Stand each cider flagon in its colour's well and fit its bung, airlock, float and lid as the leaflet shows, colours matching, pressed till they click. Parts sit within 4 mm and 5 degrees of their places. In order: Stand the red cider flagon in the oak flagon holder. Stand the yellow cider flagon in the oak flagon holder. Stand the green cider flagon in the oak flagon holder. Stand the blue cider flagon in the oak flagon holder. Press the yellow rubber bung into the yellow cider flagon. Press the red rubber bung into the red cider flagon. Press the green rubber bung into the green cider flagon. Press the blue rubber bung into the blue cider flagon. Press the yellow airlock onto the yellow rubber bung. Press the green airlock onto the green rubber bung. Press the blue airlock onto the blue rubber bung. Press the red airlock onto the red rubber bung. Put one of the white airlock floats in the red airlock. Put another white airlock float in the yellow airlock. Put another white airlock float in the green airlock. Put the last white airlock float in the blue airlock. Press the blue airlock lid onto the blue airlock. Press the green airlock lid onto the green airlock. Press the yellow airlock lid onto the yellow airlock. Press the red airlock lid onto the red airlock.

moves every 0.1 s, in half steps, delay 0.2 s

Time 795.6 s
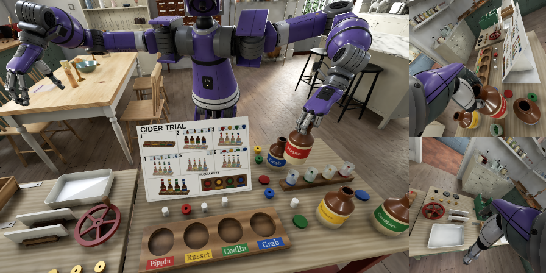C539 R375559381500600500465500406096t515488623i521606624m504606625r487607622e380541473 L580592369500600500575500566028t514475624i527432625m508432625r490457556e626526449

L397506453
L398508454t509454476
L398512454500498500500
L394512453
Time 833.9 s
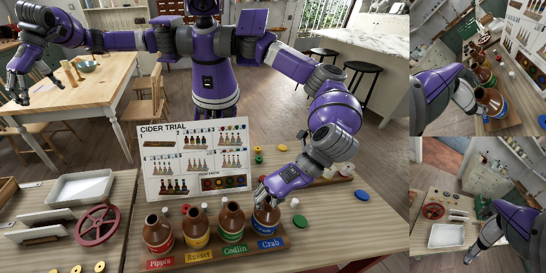C539 R375559381500600500465500406096t515488623i521606624m504606625r487607622e380541473 L548615322500600499595501530055t516488624i524418625m506418625r490460564e601561394

L507488547500498500500r500500501e539478532
L513494574500496500500
L519498603500494500500
L525504622500492500500
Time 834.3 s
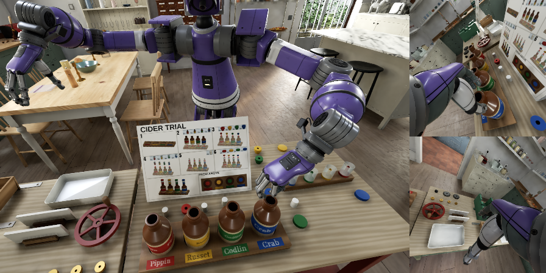C539 R375559381500600500465500406096t515488623i521606624m504606625r487607622e380540473 L550612331500600499595500532047t516484624i524422625m506422625r490460566e608557401

L529506632501492501500
L533510634503492500500
L538516630503492500500
L542522626501492501500e527424591
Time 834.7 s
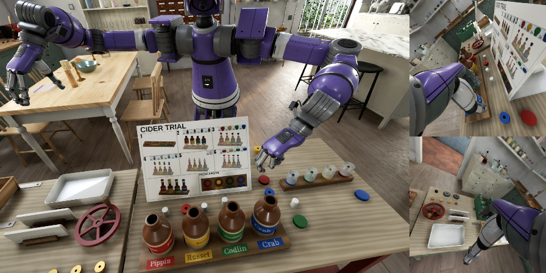C539 R375559381500600500465500406096t515488623i521606624m504606625r487607622e380540473 L556613357501600499593500537047t515484624i524422625m506422625r490460566e622545420

L545532620e518434586
L547546619501502501500
L537564611503516500500
L524576602503528500500
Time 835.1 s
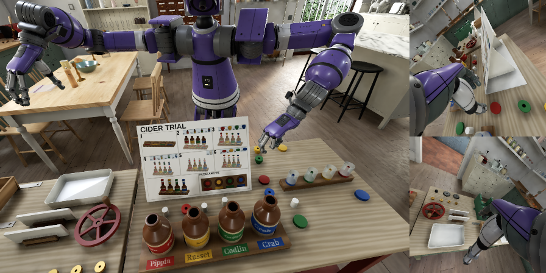C539 R375559381500600500465500406096t515488623i521606624m504606625r487607622e380541473 L565620383500600499592500540047t515484624i524422625m506422625r490460566e626530438

L507582598503534500500
L496574592500534500500
L489560582500532500500
L487546570501526499500
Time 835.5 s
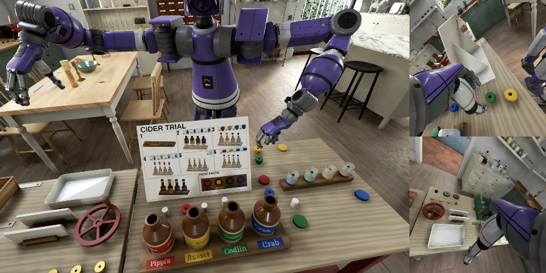C539 R375559381500600500465500406096t515488623i521606624m504606625r487607622e380541473 L567635404500600500598500520047t515484624i524422625m506422625r490460566e627533440

L490532546501518499500
L494524532500512500500
L498512515
hold
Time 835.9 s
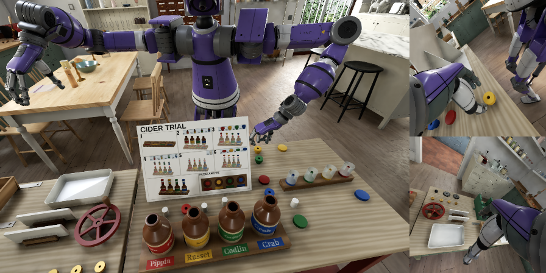C539 R375559381500600500465500406096t515488623i521606624m504606625r487607622e380541473 L565643415500600500600500505047t515484624i524422625m506422625r490460566e627536437

hold
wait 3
L500502500
hold
hold
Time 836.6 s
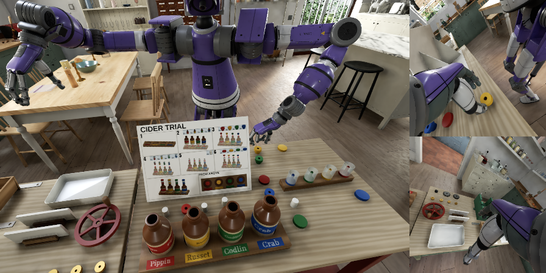C539 R375559381500600500465500406096t515488623i521606624m504606625r487607622e380541473 L565644416500600500600500505047t515484624i524422625m506422625r490460566e627537436

hold
L500508500
L500518500
L500530500
L501538499501500499500
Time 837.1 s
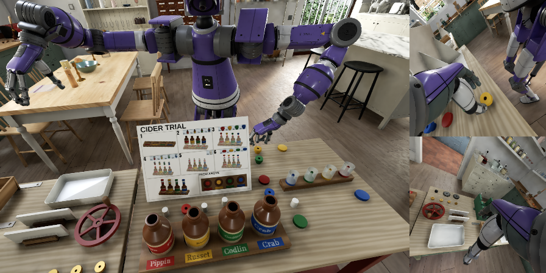C539 R375559381500600500465500406096t515488623i521606624m504606625r487607622e380541473 L565645416500600500600500505047t515484624i524422625m506422625r490460566e627538435

L501534499
L500524500t500498500i500503500m500503500
L500516500t500497500i500502500m500501500
L500510500t500492499i500504499m500503499r500500498
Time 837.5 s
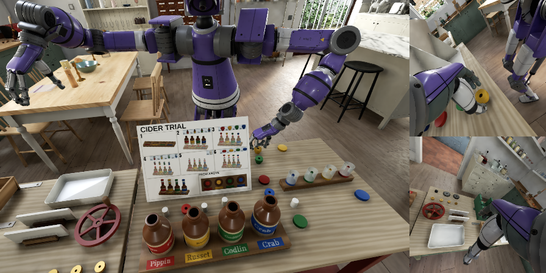C539 R375559381500600500465500406096t515488623i521606624m504606625r487607622e380541473 L565652416500600501600500505047t515484624i524423625m506422625r490460566e626543431

Lt499497500i500504500m500504500r500501500
Lt499496500i500504500m500504500r500500501
Lt500497501i500504501m500504501r500500501
Li500504500m500504500
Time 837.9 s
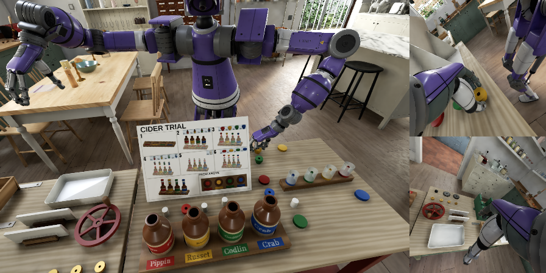C539 R375559381500600500465500406096t515488623i521606624m504606625r487607622e380541473 L565654416500600500600500505037t515479624i524427625m506426625r490460565e626544430

Lt500496500i500505500m500505500
Lt500499500i500501500m500505500
Lt500498500i500501500m501500500
Lt501491498i500504499m500502499r500500499
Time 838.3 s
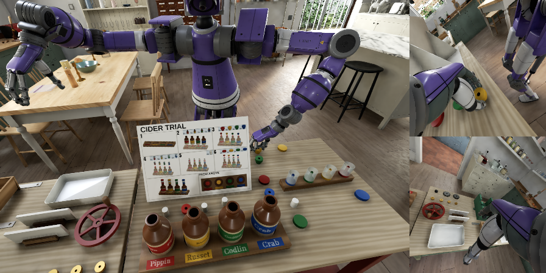C539 R375559381500600500465500406096t515488623i521606624m504606625r487607622e380541473 L565654416500600500600500505031t515477625i524431626m506431625r490460566e626544430

Lt501485496i499507498m500504498r500500497
L500498500t501487497i499506498
L500488500i499507498m500506498r500500497
L500474497r500500497
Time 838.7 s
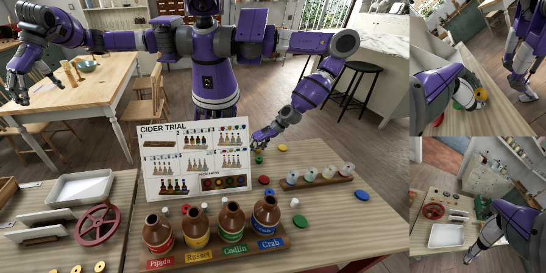C539 R375559381500600500465500406096t515488623i521606624m504606625r487607622e380541473 L565654416500600500600500505028t515474624i524431625m506431625r490460564e626544430

L502456487t501488497m500506498
L507446472i499507499r500500497
L510440445500498500500
L512442420500496500500t501487497i499508498m500507498r500499497
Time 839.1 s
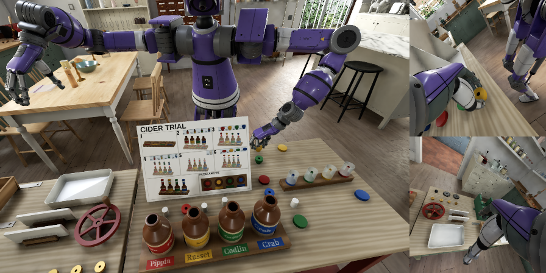C539 R375559381500600500465500406096t515488623i521606624m504606625r487607622e380541473 L565647414501600500600499505028t515474624i524432625m506431625r490460561e627538435

L510442397500496500500
L503444383t501485496r500499498
L488446377500498500500r500499498
L472452381t502484496i499508498m499507498r500499499
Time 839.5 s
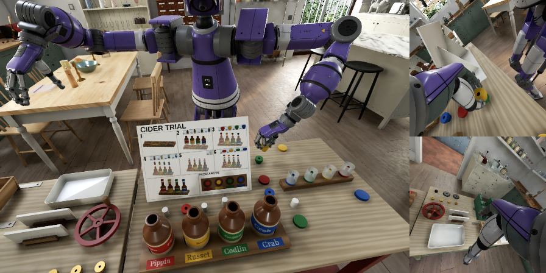C539 R375559381500600500465500406096t515488623i521606624m504606625r487607622e380541473 L568634396501600500600499507027t515474624i524432625m507432625r490459558e627537434

L453456384500498500500r500499499
L439460391499498501500r500499499
L421462399499498501500
L409464407e451538412
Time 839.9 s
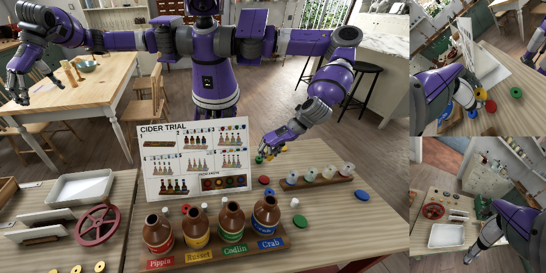C539 R375559381500600500465500406096t515488623i521606624m504606625r487607622e380541473 L560625371500600501600500508027t515474624i524432625m506432625r490458556e622546421

L400468412499498499500
L397470417
L393474421500496500500
L394474423
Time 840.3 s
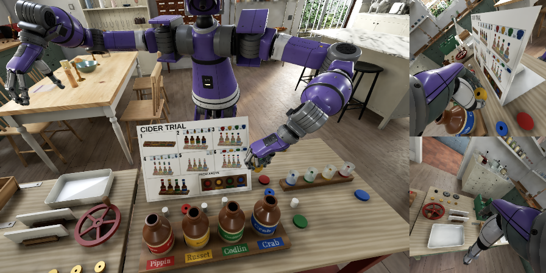C539 R375559381500600500465500406096t515488623i521606624m504606625r487607622e380540473 L541617352500600501600500509027t515474624i524432625m506432625r490457555e610553402

L394476423497496500500e410508422
L394478423497496500500e401500427
L398480422497496500500e395500436
L403480420499496501500e387498445
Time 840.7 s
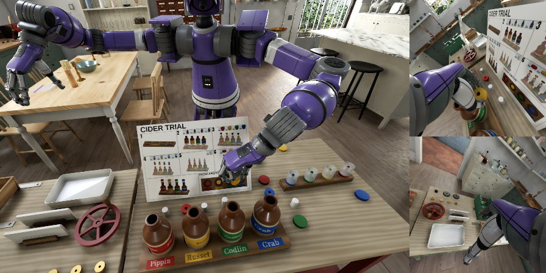C539 R375559381500600500465500406096t515488623i521606624m504606625r487607622e380541473 L519612335500600501599500511027t515474624i524432625m506432625r490457555e591556385

L415486428499496501500
L429486438497496500500
L450494453497496500500
L467498465
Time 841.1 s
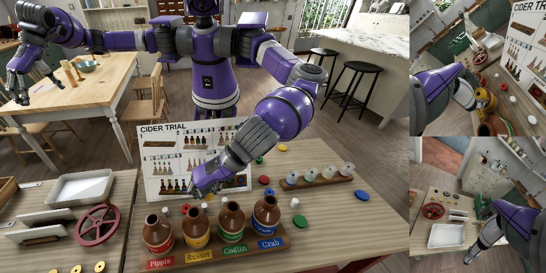C539 R375559381500600500465500406096t515488623i521606624m504606625r487607622e380541473 L499608320500600501599500514027t515474624i524432625m506432625r490457555e567555375

L486508481497498500500
L496514493
L501514499
hold
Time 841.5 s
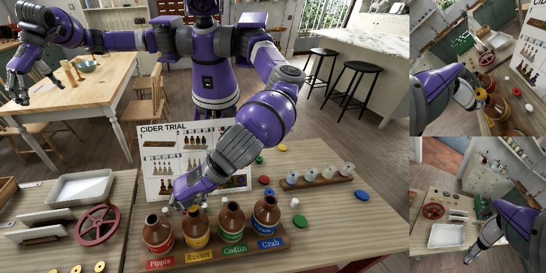C539 R375559381500600500465500406096t515488623i521606624m504606625r487607622e380541473 L493608314500600501599500516027t515474624i524432625m506432625r490457555e559556374

hold
hold
L503504500
L506510500
L504516499
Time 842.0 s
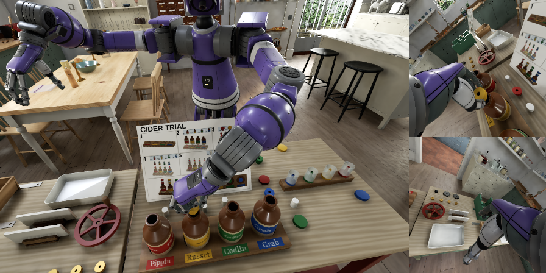C539 R375559381500600500465500406096t515488623i521606624m504606625r487607622e380541473 L493610314500600500599500516028t515474624i524432625m506432625r490457555e559556374

L501518499
L499518501
L500514500t501488497i498507499m500506498
L500510500t500496499i499502499m500502499
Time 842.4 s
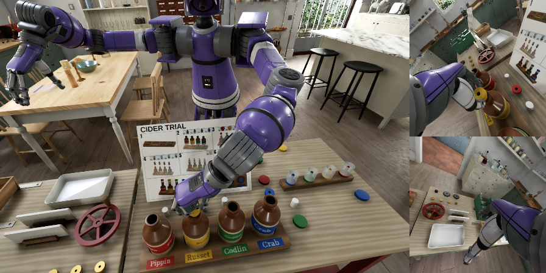C539 R375559381500600500465500406096t515488623i521606624m504606625r487607622e380541473 L494613313500600500599500516028t516474624i524432625m506432625r490457555e559558375

L500508500t500501500i500499500m500499500
Lt500501500m500499500
Lt500501500i500498500m500498500
Lt500502500i500498500m500498500
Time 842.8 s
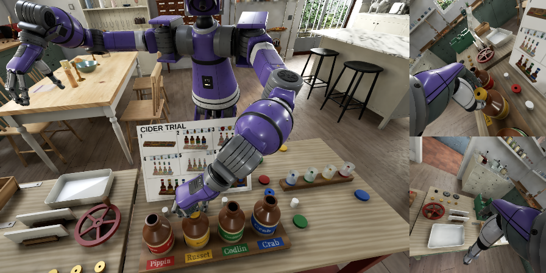C539 R375559381500600500465500406096t515488623i521606624m504606625r487607622e380541473 L493615314500600500599500516031t516476625i524430625m506430625r490457555e558559375

L500498500t500505500i500495500m500495500r500501502
L501488501t500504500i500497500m500497500r500501505
L501476501t499496500i499504500m501503500r500502510
L500476500t500488500i499511500m501511500
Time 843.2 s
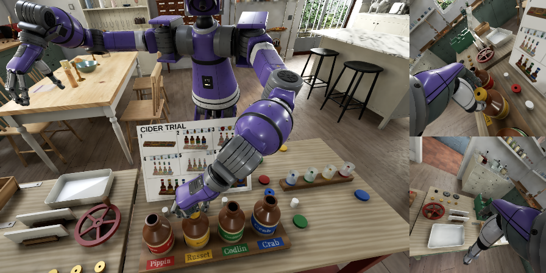C539 R375559381500600500465500406096t515488623i521606624m504606625r487607622e380541473 L494614314500600500599500516039t515480625i524426625m506426625r490458557e559559375

L499484501t500491500i500509500m500509500
Lt500494499i500502499m500502499
L500498500t500499500i500502500m500502500
Lt500499500m500501500
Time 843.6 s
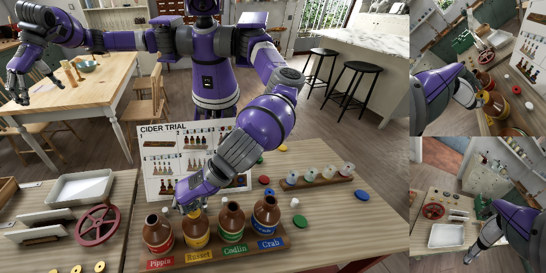C539 R375559381500600500465500406096t515488623i521606624m504606625r487607622e380541473 L494610314500600500599500516020t515470624i524435625m506435625r490459566e560557374

Lt500494498i500505499m500505499r500500499
Lt500499500i500502500m500502500r500500501
L500502500t500498500i500501500m500501500r500501500
L500510500t500494498i499503499m500502499r500500498
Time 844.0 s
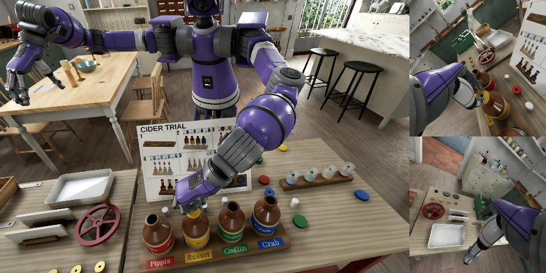C539 R375559381500600500465500406096t515488623i521606624m504606625r487607622e380541473 L494610314500600500599500516013t515467623i524439625m506438625r490459565e560557374

L500516500t500501500i500501500m500501500r500500501
L500518500t500496499i500503499m500503499r500500499
L500518500t501492498i500504499m500505499r500500497
L501524499t501489497i499504499m500505498r500500497
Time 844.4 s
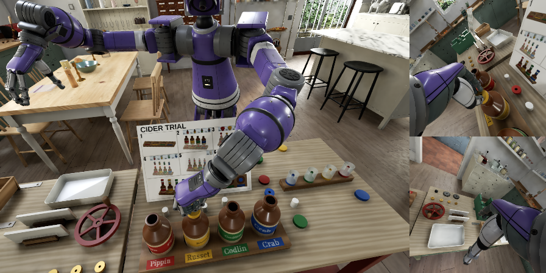C539 R375559381500600500465500406096t515488623i521606624m504606625r487607622e380541473 L493612314500600500599500516009t516464623i523441624m506440624r490460565e559558375

L501528499r500500497
L503528500t500496499i500502500m500501500r500500497
Lt500503501i500499501m500498501
Lt499505502i501498502r500499497
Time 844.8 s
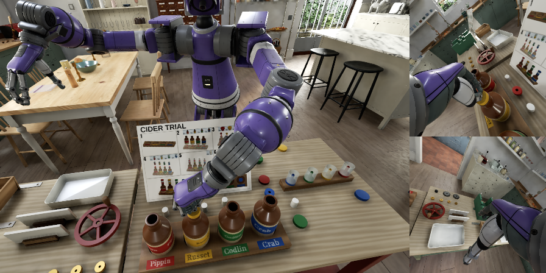C539 R375559382500600500465500406096t515488623i521606624m504606625r487607622e380541473 L492613314499600500599501516000t516456621i523445623m506445623r490460561e558559375

Lt499506502i501497502m500497501
L510522499t499508503i501495502m500497502r500499500
L510512499r500500502e506496500
L510502499t499509503m500497502r500500503e507490499
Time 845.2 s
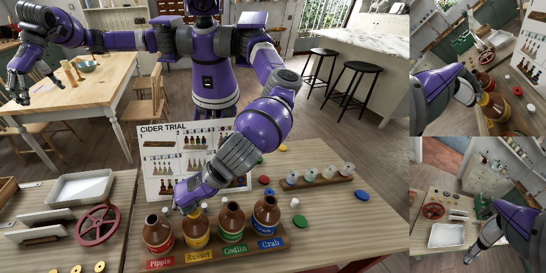C539 R375559382500600500465500406096t515488623i521606624m504606625r487607622e380541473 L492613314499600500599502516000t516457621i523446623m506443623r490459558e558559375

L507494499i501495502m500497501
L504488499r500500502
L501482501r500501502
L500482503t500505500i500497500m500497500r500501505
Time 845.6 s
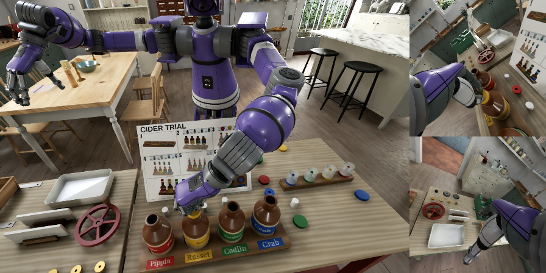C539 R375559381500600500465500406096t515488623i521606624m504606625r487607622e380541473 L494611313500600500599500516010t515465624i524440625m506440625r490459561e560557374

L495494512t500510500i500491500m500492500
L491508526t500514500i500486500m500487500
L486524544500502500500t500515500i500486500m500486500
L478534560
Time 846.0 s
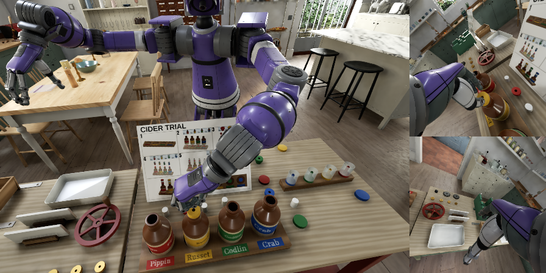C539 R375559381500600500465500406096t515488623i521606624m504606625r487607622e380541473 L493610316500600500599500516028t515474624i524432625m506432625r490460566e562556375

L470554572500502500500
L464572574e515526511
L467588562i500499500e501534510
L473594545e490542509
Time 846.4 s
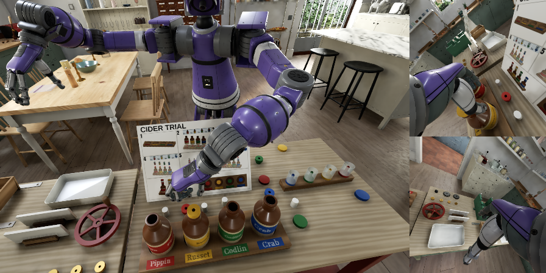C539 R375559381500600500465500406096t515488623i521606624m504606625r487607622e380541473 L487620330500600500599500515047t515484624i524423625m506422625r490460566e568561377

L483592529e485546510
L492576515e482538510
L497556505e487528509
L497538503e490520506
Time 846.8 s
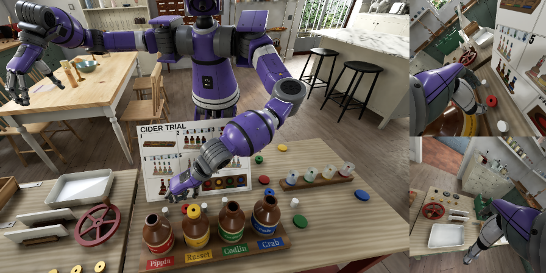C539 R375559381500600500465500406096t515488623i521606624m504606625r487607622e380541473 L483638337500600500599500515048t515485624i524422625m506422625r490460566e565569379

L500520500500498500500e494510502
hold
L500502500
hold
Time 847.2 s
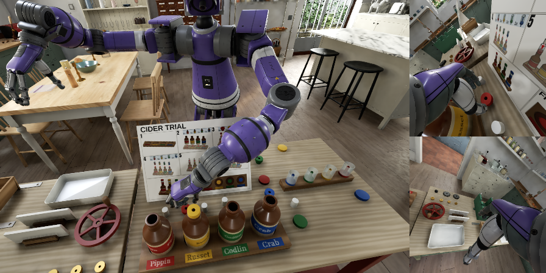C539 R375559381500600500465500406096t515488623i521606624m504606625r487607622e380540473 L483643337500600500599500515048t515485624i524422625m506422625r490460566e563572380

hold
hold
L500508500
L501518501
L500532503
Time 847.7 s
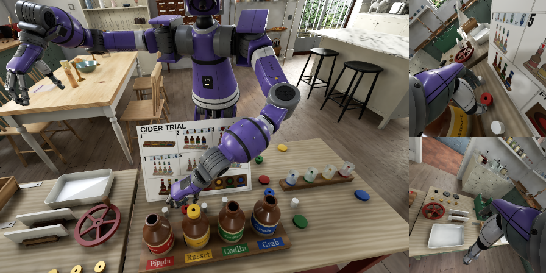C539 R375559381500600500465500406096t515488623i521606624m504606625r487607622e380540473 L483644337500600500599500515048t515485624i524422625m506422625r490460566e563572380

L500538500
L500536500
L500526500t500497500i500502500m500502500
L500516500i500501500m500501500
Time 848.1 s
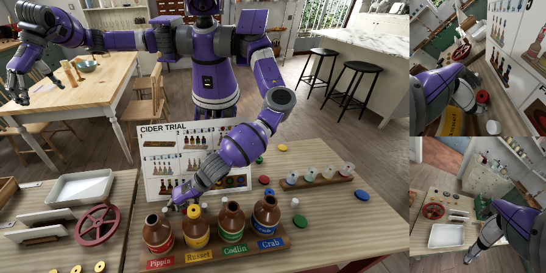C539 R375559381500600500465500406096t515488623i521606624m504606625r487607622e380541473 L483651337500600500599500515048t515485624i524422625m506422625r490460566e560576381

L500510500t500492500i500503500m500503500r500500498
L500504500t500497500i500504500m500503500r500500499
Lt500497500i500505500m500504500r500500501
Lt500497500i500504500m500504500r500500501
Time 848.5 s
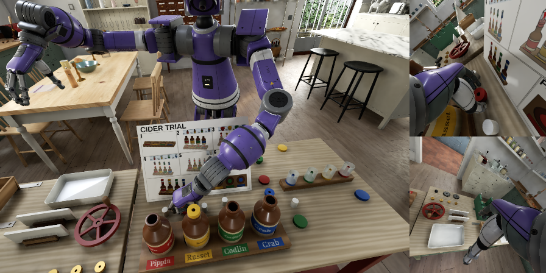C539 R375559381500600500465500406096t515488623i521606624m504606625r487607622e380541473 L482654337500600500599500515039t515479624i524425625m506425625r490460565e559578382

Li500504500m500504500
Lt500497500i500504500m500504500
Lt500497500i500504500m500504500
Lt500502500i500504500m500499500
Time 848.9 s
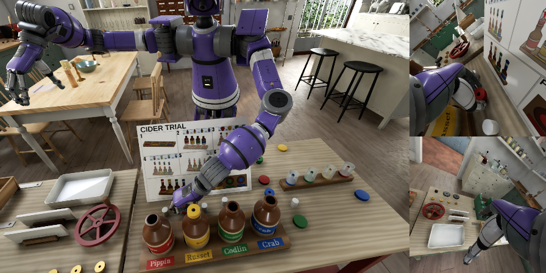C539 R375559381500600500465500406096t515488623i521606624m504606625r487607622e380541473 L483654337500600500599500515032t515477624i524430625m506430625r490460566e560578382

Lt500496500i500501500m500501500r500500499
Lt500489498i499503499m500504499r500500497
Lt501485497i499504499m500506499
L500488500t501490498i499504499m500504499r500500497
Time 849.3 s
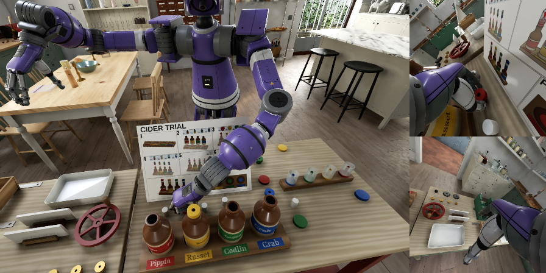C539 R375559381500600500465500406096t515488623i521606624m504606625r487607622e380541473 L483653337500600500599500515030t515476624i524432625m506430625r490460565e560578382

L500474500t501490498i499506499m500506499r500500497
L500452497i499507499m500507498
L499438496500498500500t501489498r500500497e519462486
L494416487501492501500e518450481
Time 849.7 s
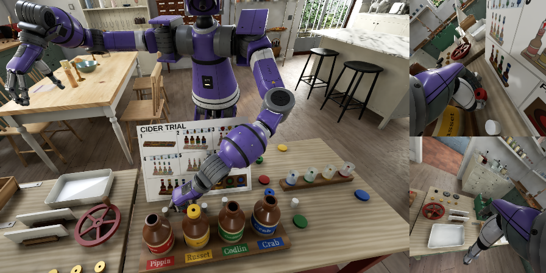C539 R375559381500600500465500406096t515488623i521606624m504606625r487607622e380541473 L483649337500600500599500515028t515475624i523432625m506431625r490460561e562575381

L493406480501486501500t501488497r500499497
L484394466500482500500t501486497i499507498
L474388453500476500500t501485496m499507498r500499498
L461392441501472499500r500499498
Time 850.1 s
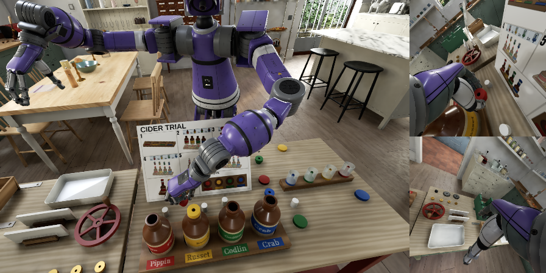C539 R375559381500600500465500406096t515488623i521606624m504606625r487607622e380541473 L481629333500600500597500524028t515475624i523433626m507432625r490459558e564564377

L453406432501470499500t501485496e436446482
L450434429500470500500r500499499e420458488
L452456428499470501500e412472495
L461482441499474499500
